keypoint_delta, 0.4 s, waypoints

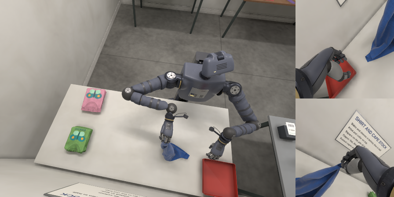R 135 953 125, -10 86 -50, -20 -51 -84, 0, tips 16 45 122, 21 56 125, 4 54 124, -12 51 122, -28 53 109. L 462 1076 66, -4 100 -7, 48 9 87, 41, tips 14 -19 124, 21 -75 125, 4 -75 125, -13 -75 121, -27 -78 110. Base. Camera 1298, 0 91 42, 100 -1 0

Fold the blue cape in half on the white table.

R494464510504491481507488482t501508497i499492497m500498499r500500500l500500500 L500500500498500496503501504t500500500i500500500r500499500l500500500 B500500500
